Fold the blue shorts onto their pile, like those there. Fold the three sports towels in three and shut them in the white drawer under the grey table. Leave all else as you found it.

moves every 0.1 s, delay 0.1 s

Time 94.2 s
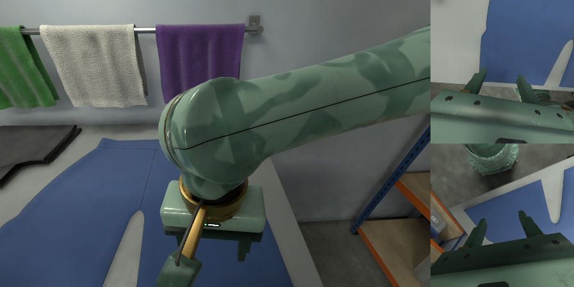C538 R499577285500600500400500508053e569509291 L400575300501600505600500491053e360530234 E505538

R510505500500498500500 L533506532506499499500
R510505500 L534506533506499499500
R511505500500499500500 L534506533506500500500e517527546
R511504501500499500500 L534506532506500500500
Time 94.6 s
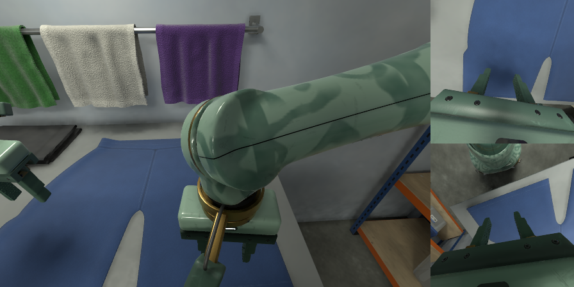C538 R503580285500600500400500506050e574511291 L414578314502599513600499492050e364546255 E505538

R510504500 L533506532507499500500
R510505500500499500500 L533506532507499499500
R511505500500498500500 L533506533506500499500
R511505500 L533507532506500500500
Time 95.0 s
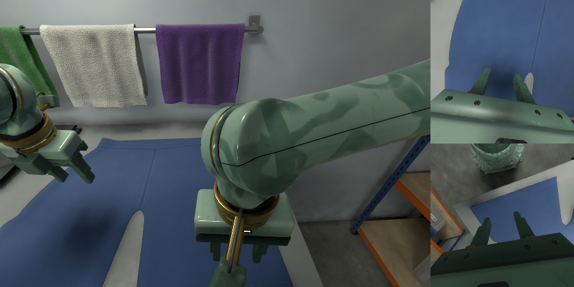C537 R507581286499600500400500505050e578513290 L426580325502598520600500493050e373554272 E505538

R511504500 L533506532506500500500
R510504500500499500500 L533506532506499500500
R510505500 L533506532506500500500
R510505500500498499500 L532506532507500500500
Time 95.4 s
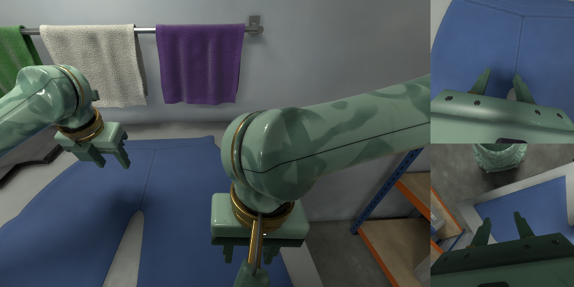C538 R512584286499600500400499502050e583515289 L442583341502596528600500493050e385559285 E505538

R511505500 L532507532507500499500
R511504500500499500500 L532507532506499499500
R511505500500499500500 L533507533506500500500
R510505501 L533506533507500500500e538513514
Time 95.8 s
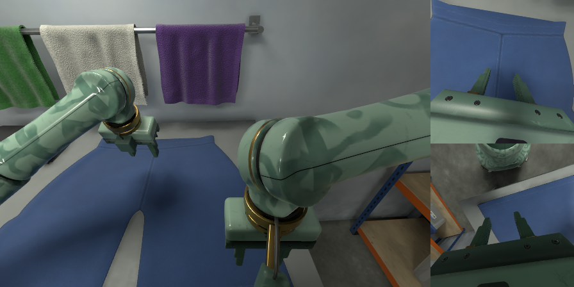C538 R516586286500600500400500501050e587517289 L454586352502594535600500494050e399564294 E505538

R510505500500499500500 L531506532507500500500e538512512
R510504500500498500500 L531506532507499499500e540512510
R511504500 L532506532506500499500e539508509
R511504500501499500500 L533506533506500500500
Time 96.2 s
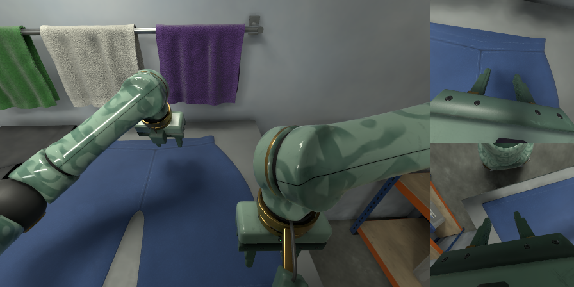C538 R520588287500600500400500499050e591519288 L469589368502590544600500495050e416569300 E505538

R510505500500499500500 L532506533507500500500
R510505500500499500500e510509497 L531506533507500500500
R510505500500499500500 L531506533507500500500
R511505500500498500500 L531505533507500500500
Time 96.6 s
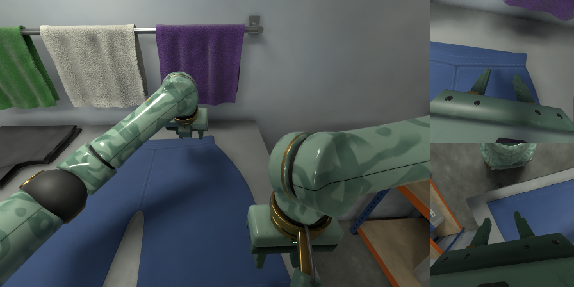C538 R525590287500600500400500497050e596521286 L483591381502586550600500495050e432567304 E505538

R511504500 L531505533507500499500
R508503500 L523503526506500499500
L511501514
L501500505502500500500
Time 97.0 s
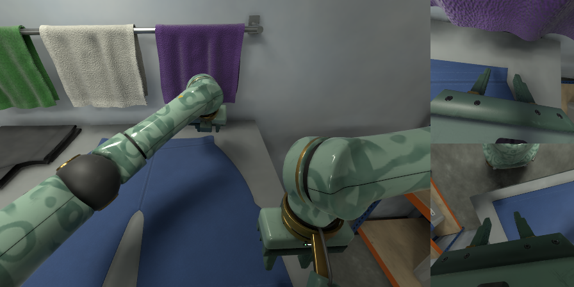C538 R528592287500600500400500496050e599524284 L495593392502583556600500496050e448561306 E505538

L497500501
hold
hold
R499511498 L498508503
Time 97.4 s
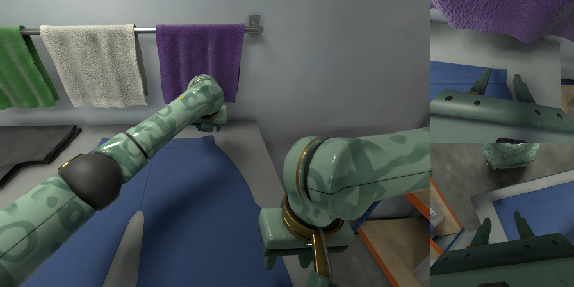C538 R528592287500600500400500496050e600524284 L495593393502582557600500496050e449560306 E505538

R498522498 L497516506
R498527498 L496521508
R498525498 L496520507
R499518498 L498514503
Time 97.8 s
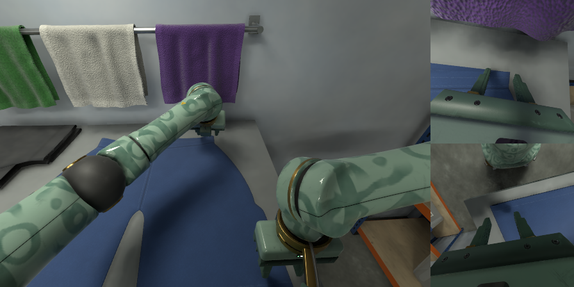C538 R528601287500600499400500496050e599529286 L494600395502582557600500496050e450561305 E505538

R499511498 L499509501
R500507499 L500507500
R500506499 L500506499
L500503499
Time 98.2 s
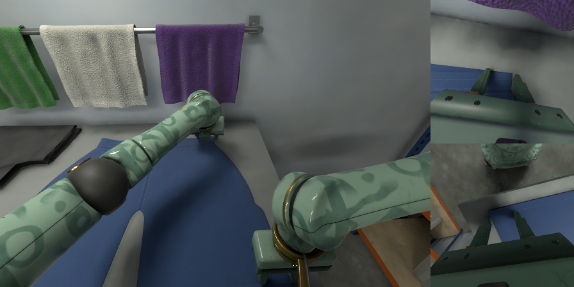C538 R527606286500600500400500496050e598533287 L494604396502582557600500496050e452562305 E505538

hold
hold
R500500500
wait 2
R500502499 L500502500
R500503500 L500504500
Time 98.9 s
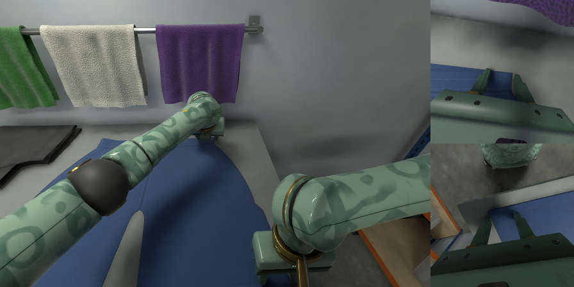C537 R527606287500600500400500496050e598534287 L494605396502582557600500496050e452562305 E505538

hold
hold
R499502500500500499490 L499503499499500499490
R499501499500500499490 L499502499499500499490
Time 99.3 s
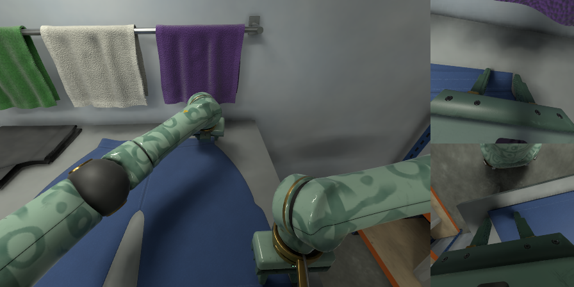C537 R527607287499600500400499496050e598535287 L494605397502582558600501496046e452562305 E505538

R498501499500500499490 L498502500499500500490
R498501499500500500490 L496502500500500500490
R497501500500500500490 L495502500500500500490
R496501500500500499490 L494502499
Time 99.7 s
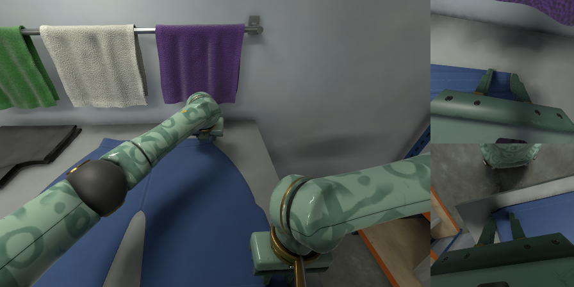C537 R526606286499600500400499496028e597534287 L493605396502582558600500496040e451563305 E505538

R496501499500500499490 L495502499
R496501499500500500490 L495502500499500500490
R496501499500500500491 L495502500499500500490
R496501500500500500494 L495502500500499499490
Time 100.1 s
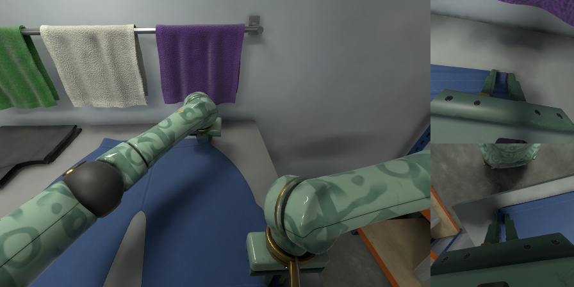C537 R525606286499600500400499496012e596534288 L491605396502582557600501495020e449564305 E505538

R497501500500500499494 L496502500500499499490
R499501500499500500495 L498503500500500500492
R500501500499500500495 L499503500499500500495
R500501500500500500495
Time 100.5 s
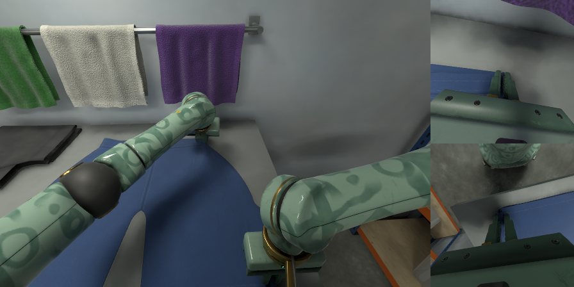C537 R524606286500600500400500496011e594534289 L490605396502582558600500496008e448564305 E505538

hold
L499503500500500500500
hold
hold
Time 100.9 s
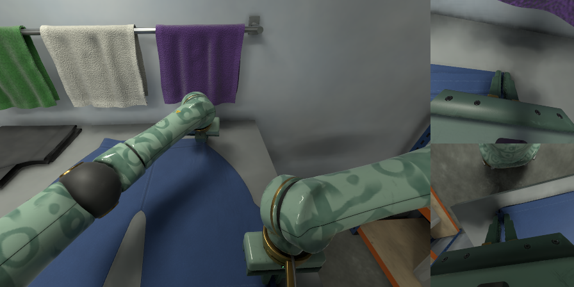C537 R524606287500600500400500496011e594534289 L490605396503582558600500496007e448564305 E505538

R497493500 L498497499
R494485500e496492501 L497491499
R492480500 L496487499
R491479499 L496485499
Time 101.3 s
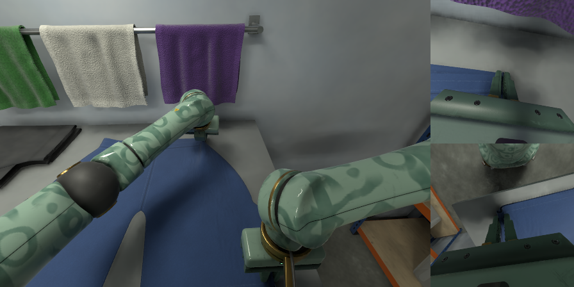C538 R523604286500600500400500495010e593532289 L490603396502582557600500496006e447564305 E505538

R487478499500500502500 L496486499
R482477499500500505500 L496488499500500500490
R479477499499500506500 L496489498
R478477499499500506500 L496489498
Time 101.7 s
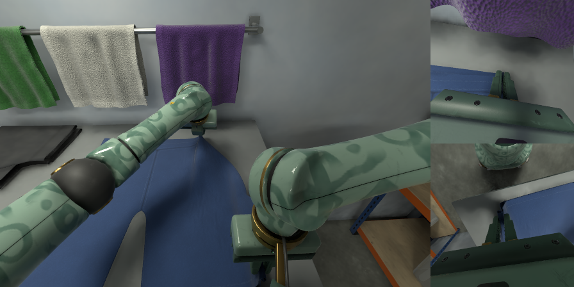C538 R517594286496600500400496495010e590526290 L488598396503582557600500496005e445563305 E505538

R478477499500500506500 L496489499
R478476499500500507500 L496489499
R478476500500500507500 L496489499
R478477499500500506500 L496490498
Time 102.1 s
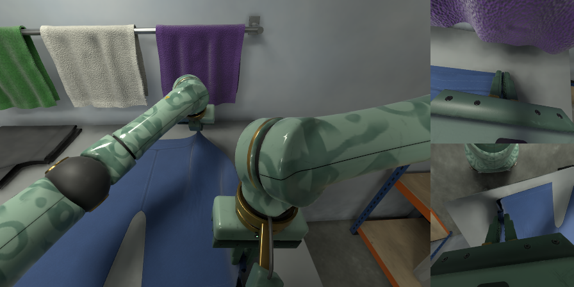C538 R507584286487599500401487496010e587522290 L486593395503582557600500496005e443562306 E505538

R478477499500500506500 L496490498e494495502
R478477499499500506500 L496490498e494495502
R479477499499500507500 L496489499
R480478499500500506500 L496490499
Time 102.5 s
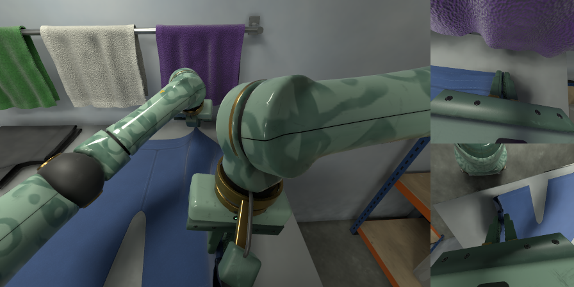C538 R498574286479598499402479496010e583518291 L485589395502582557600500496005e441560306 E505538

R487485499500500504500 L497493499
L499497499
hold
hold
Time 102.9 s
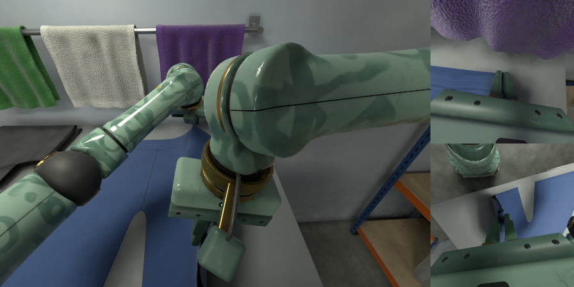C538 R494570286474597499403474496010e581516291 L484587395503582557600500496005e440560307 E505538

hold
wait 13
B500502500
B499509500
B497519500
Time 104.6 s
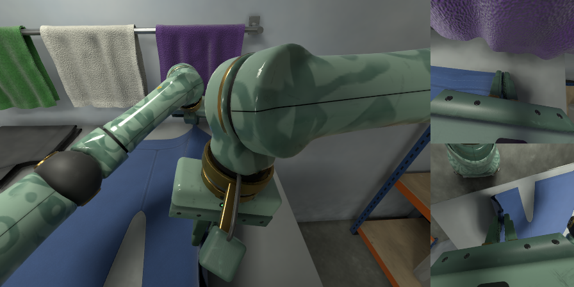C538 R494570286474597499404474496010e580516291 L484587395502582557600500496005e440560307 E505538

B495531500
L497499499 B494540500
B493549500
B493553500
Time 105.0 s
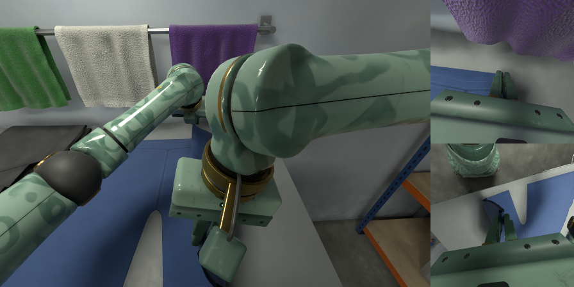C537 R494570286474597499404474496010e580516291 L484587395502582557600500496005e440560307 E505538

B492557500
B492558501
B491558500
B492555500
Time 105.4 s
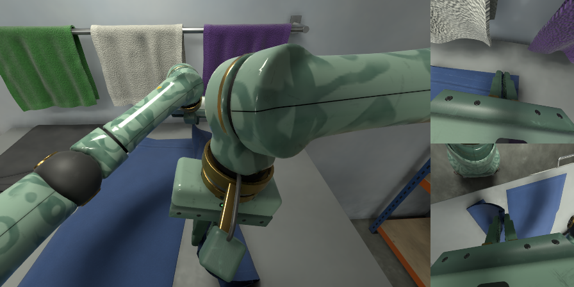C538 R494570286474597499404474496010e580516291 L484587395502582557600500496005e440560307 E505538

B493549500
B494541500
B496531500
B497521500
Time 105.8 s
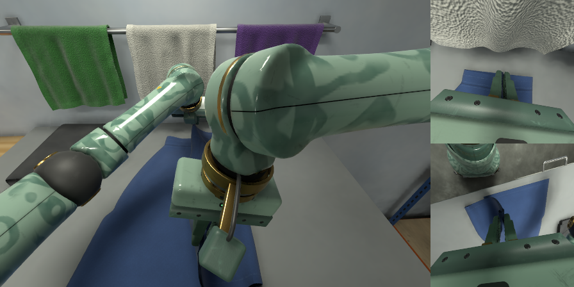C538 R494570286474597499403474496010e581516291 L484587395503582557600500496005e441560306 E505538

B499511501
hold
hold
hold
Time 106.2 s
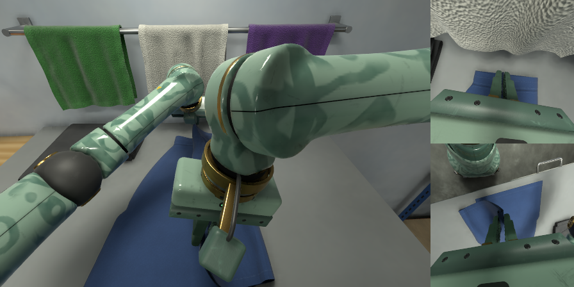C538 R494570286474597499403474496010e581516291 L484587395503582557600500496005e440560307 E505538

hold
hold
hold
hold
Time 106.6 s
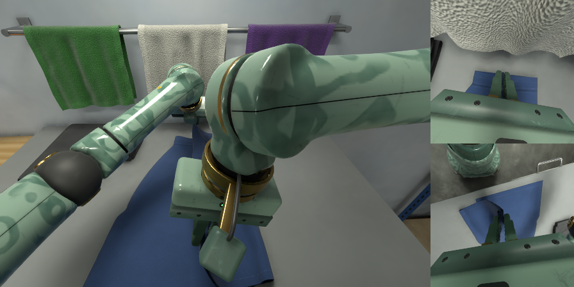C538 R494570286474597499404474496010e581516291 L484587395503582557600500496005e440560307 E505538

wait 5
R489505498500500501500 L499502499500500498500
R477511498500500503500 L497505500500500496500
R471514497500500503500 L495507500500500494500
R472514497500500504500 L495506500500500494500
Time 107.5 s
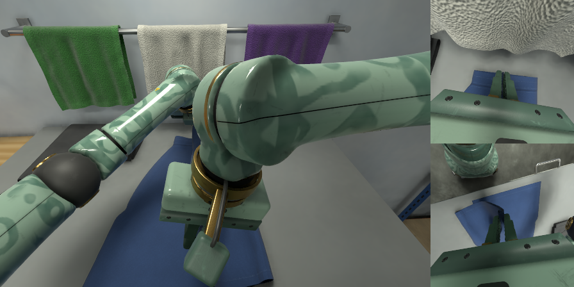C537 R489572286473596498404473496010e577517292 L483588395505582557600497496005e439561306 E505538

R473513497500500504500 L497506500500500494500
R472513497500500504500 L497506500500500494500
R471514497501500504500 L496507500500500494500
R472514497501500504500 L496506500500500494500
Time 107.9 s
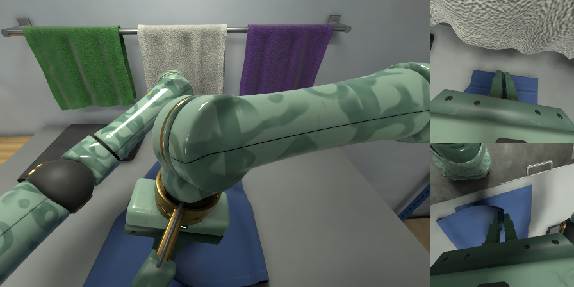C538 R479577285469595498405469496010e567522295 L482591395511581557599490496005e435564305 E505538

R472514497500500504500 L496506500500500494500
R473514497500500503500e477516503 L497506500500500494500
R475516497e480518503 L496507500500500494500
R479519498e479516501 L495507500500500493500
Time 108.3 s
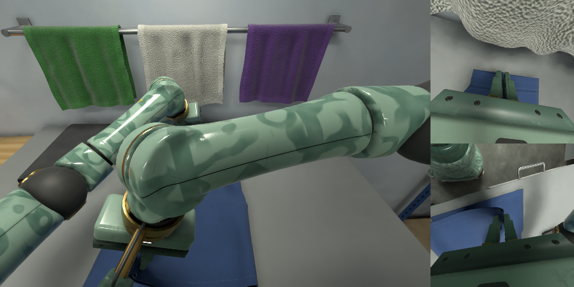C538 R466584284464593498407464496010e558528297 L480594395519580557598480496005e432567304 E505538

R481520498 L495508500500500492500
R480521498 L495507500500500492500
R480521497 L494508500500500492500
R480521498 L494508500500500492500
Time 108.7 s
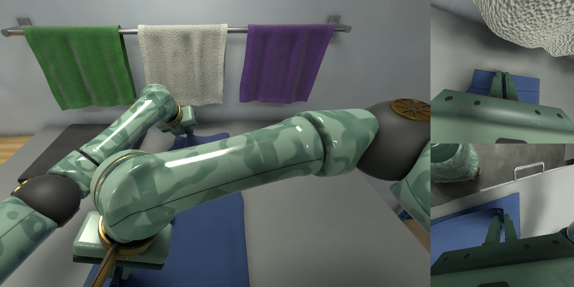C538 R459591284463593498407463496010e549534297 L478597395526578557596471496005e428570303 E505538

R480521498 L495507500499500492500
R482520498 L495507500500500492500
R489512498 L496504500500500495500
hold
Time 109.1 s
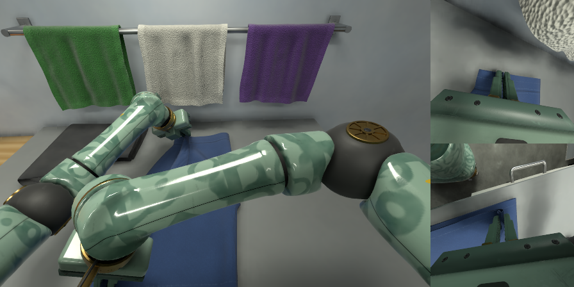C538 R449601283463593498407463496010e540540296 L476601396536575556591459496005e425573301 E505538

hold
hold
R499499500
hold
